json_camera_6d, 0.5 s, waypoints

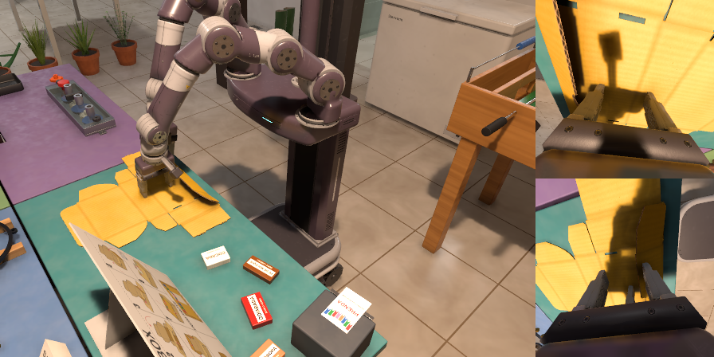R -331 -50 1223, -17 84 51, 76 -22 62, 61. L -324 24 1182, -16 66 73, -78 37 -51, 70. Base. Camera 765, 2 -79 -61
{"right": {"position": [-0.331, -0.050, 1.223], "rotation": [-0.633, -0.487, 0.601, 0.756, -0.221, 0.616], "gripper": 0.061}, "left": {"position": [-0.324, 0.024, 1.182], "rotation": [0.610, 0.648, -0.455, -0.776, 0.372, -0.509], "gripper": 0.070}, "base": [0.000, 0.000, 0.000]}

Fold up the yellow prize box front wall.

{"right": {"position": [-0.333, -0.047, 1.224], "rotation": [-0.629, -0.491, 0.604, 0.761, -0.227, 0.608], "gripper": 0.060}, "left": {"position": [-0.322, 0.033, 1.191], "rotation": [0.606, 0.652, -0.456, -0.780, 0.375, -0.500], "gripper": 0.070}, "base": [0.000, 0.000, 0.000]}
